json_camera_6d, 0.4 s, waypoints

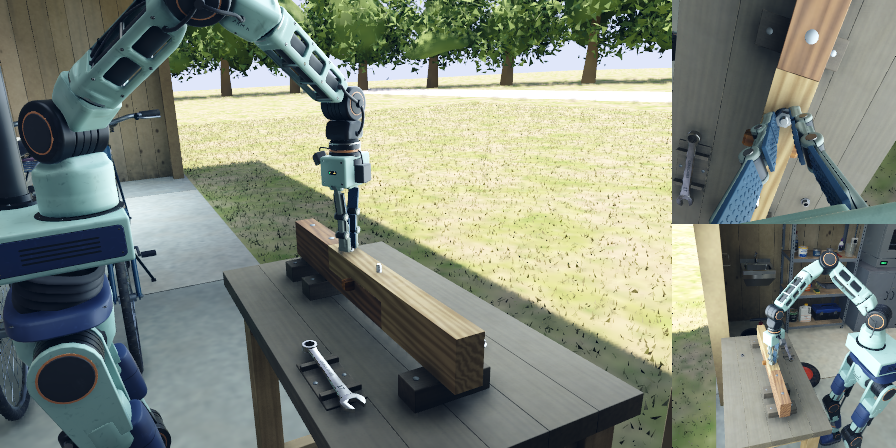R 26 34 1061, 4 96 29, 55 -26 79, 16. Base. Camera 492, -4 -96 -29
{"arm": {"position": [0.026, 0.034, 1.061], "rotation": [-0.833, -0.127, 0.538, 0.551, -0.264, 0.792], "gripper": 0.016}, "base": [0.000, 0.000, 0.000]}

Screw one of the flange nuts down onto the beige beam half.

{"arm": {"position": [0.026, 0.034, 1.062], "rotation": [-0.838, -0.124, 0.531, 0.544, -0.265, 0.796], "gripper": 0.036}, "base": [0.000, 0.000, 0.000]}
